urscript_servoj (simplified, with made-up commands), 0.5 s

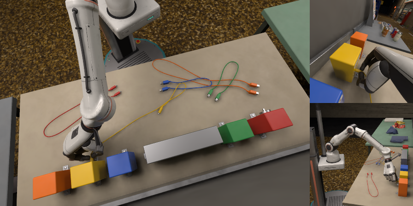R joints 34 47 77 -67 47 113, 660 -533 852, 36 -15 -92, -38 -92 0, 0, tips 23 52 155, 26 77 157, 9 64 88, -14 62 79, -31 60 72. Torso joints 479. Base. Camera 824 -293 1510, -29 16 -94, 59 81 -4
servoj([0.5935, 0.8227, 1.3366, -1.1687, 0.8168, 1.9635])
rq_move(255)
set_thumb([0.023, 0.052, 0.155])
set_index([0.026, 0.077, 0.157])
set_middle([0.009, 0.064, 0.088])
set_ring([-0.014, 0.062, 0.079])
set_little([-0.031, 0.060, 0.072])
set_torso([0.479])
set_base([0.000, 0.000, 0.0000])

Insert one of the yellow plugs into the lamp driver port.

servoj([0.5940, 0.8195, 1.3416, -1.1714, 0.8150, 1.9689])
rq_move(251)
set_thumb([0.023, 0.049, 0.155])
set_index([0.026, 0.081, 0.158])
set_middle([0.009, 0.064, 0.089])
set_ring([-0.014, 0.061, 0.080])
set_little([-0.030, 0.060, 0.072])
set_base([0.000, 0.000, -0.0003])
